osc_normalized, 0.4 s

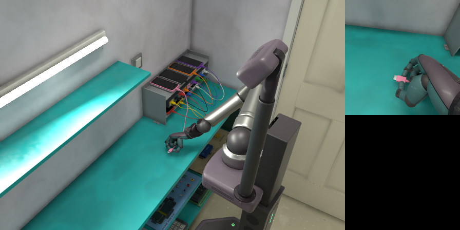R 442 -11 827, 2 54 -84, 100 -4 0, 4, tips 18 33 106, 18 60 108, 7 44 65, -10 40 59, -21 40 53. Base. Camera -342 1022 2165, 46 -61 -64, -79 -61 1

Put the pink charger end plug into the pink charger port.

[-0.003, -0.041, 0.037, 0.000, 0.001, -0.035, 1.00, 0.000, 0.000, 0.000, 0.000, 0.000, 0.000, 0.000, 0.006, 0.000, 0.001, 0.013, -0.006, 0.000, 0.000, 0.000, 0.000, 0.000, 0.000]
